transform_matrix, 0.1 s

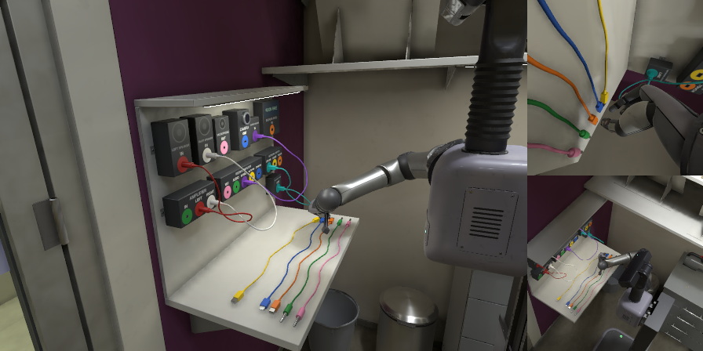R 432 -369 48, -25 -71 -66, 95 -31 -2, 7, tips 13 25 104, 13 53 105, 5 36 62, -8 34 56. Base. Camera 164 662 534, 42 -86 -30, -90 -43 -4
matrix: 0.189 0.950 -0.248 0.432 0.629 -0.311 -0.712 -0.369 -0.754 -0.022 -0.657 0.048; gripper: 0.007; thumb: 0.013 0.025 0.104; index: 0.013 0.053 0.105; middle: 0.005 0.036 0.062; ring: -0.008 0.034 0.056
base: 0.000 0.000 0.000

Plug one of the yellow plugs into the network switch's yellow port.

matrix: 0.161 0.965 -0.208 0.483 0.594 -0.263 -0.760 -0.361 -0.788 -0.001 -0.615 0.057; index: 0.013 0.054 0.105
